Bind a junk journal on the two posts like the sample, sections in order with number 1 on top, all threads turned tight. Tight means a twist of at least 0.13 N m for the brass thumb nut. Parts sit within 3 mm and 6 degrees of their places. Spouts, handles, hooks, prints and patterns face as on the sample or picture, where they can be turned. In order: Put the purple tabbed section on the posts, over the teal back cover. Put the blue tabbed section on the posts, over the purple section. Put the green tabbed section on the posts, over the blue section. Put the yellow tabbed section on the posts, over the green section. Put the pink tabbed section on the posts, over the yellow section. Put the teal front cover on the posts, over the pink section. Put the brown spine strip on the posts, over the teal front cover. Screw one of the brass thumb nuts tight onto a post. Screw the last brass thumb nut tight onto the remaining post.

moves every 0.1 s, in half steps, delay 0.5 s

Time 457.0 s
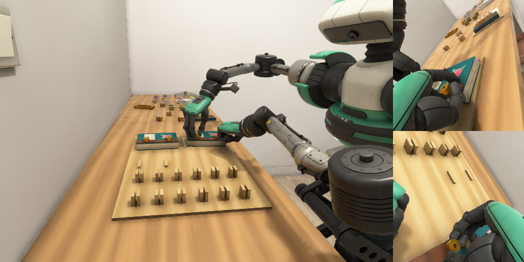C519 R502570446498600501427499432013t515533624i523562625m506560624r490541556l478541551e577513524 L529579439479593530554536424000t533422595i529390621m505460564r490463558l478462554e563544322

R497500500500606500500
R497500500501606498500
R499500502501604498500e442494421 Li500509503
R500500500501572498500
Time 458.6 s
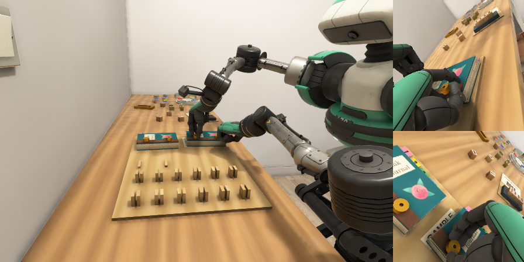C519 R502570446498600500459499591014t515532624i524561625m506560624r490543555l478542551e551506497 L529579439479593529554536424000t533422595i529390621m505460564r490463558l478462554e563544322

R500500500500496500500i500501500m500502500r500499502l500499501
R500500500500464500500t501499500i500502500m500502500r500496504l501498505 Li499509502
R500500500500424500500r500499505l500499504 Li499507502
R500498500500400500500r500499503l501498504e554500571 Li499508502
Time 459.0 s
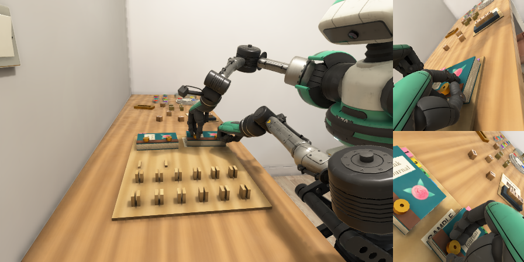C519 R501570446498600500459499591019t514529624i523564625m506563625r490543555l478542551e551506497 L529579439479593530554536424000t533422595i529390622m505460564r490463558l478462554e563544322

R500498500500394500500r500501504l501499504
R501500498500394500500i500500501m500501501r500500504l501499504
R502500501502394501500e574524569
R502500501502396501500r500500502
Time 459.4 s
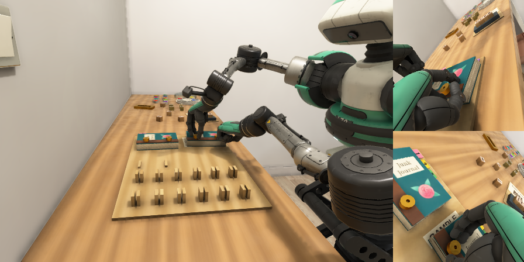C519 R501570446498600500442499582023t515528624i523566625m506566625r490541559l478540554e552506499 L529579439479593530554536424000t533422595i529390622m505460564r490463558l478462554e563544322

R502500501500400500500
R499500502498406499500r500499501
R497498500497412500500r500499501
R499500502497416500500e505502504
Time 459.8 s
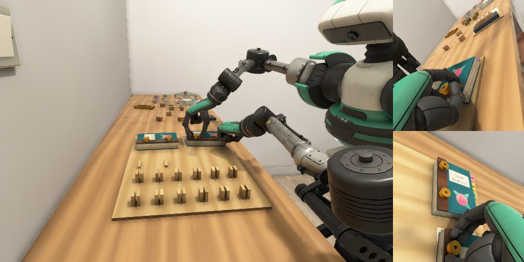C519 R501570445499600500401499517024t515527624i523567625m506567625r490541564l479539558e565508515 L529579439479593530554536424000t533422595i529390621m505460564r490463558l478462554e563545322

R499500502500416500500
R497498500500416500500
R500500500500410500500
R500500500500400500500
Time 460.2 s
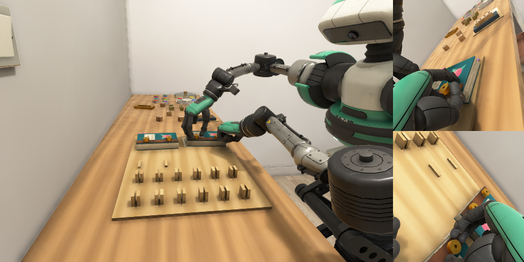C519 R502570446498600501415499447024t515527624i523566626m506567626r490540565l479539559e576513524 L529579439479593529554536424000t533422595i529390621m505460564r490463558l478462554e563545322

R500500500500394500500
R500500500500394500500 Li500508503
R500500500501394498500
R501502498501394498500
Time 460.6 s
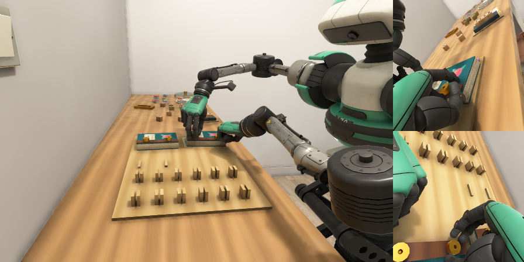C519 R502570446498600501455500411024t515527624i523566626m506567626r490540566l479539559e575513523 L529579439479593529554536424000t533422595i529390621m505460564r490463558l478462554e563545322

R500502497503394500500e439494418
R499500502503394500500e447484417 Li499509503
R499498502503394500500
R500500500504394501500e470492434
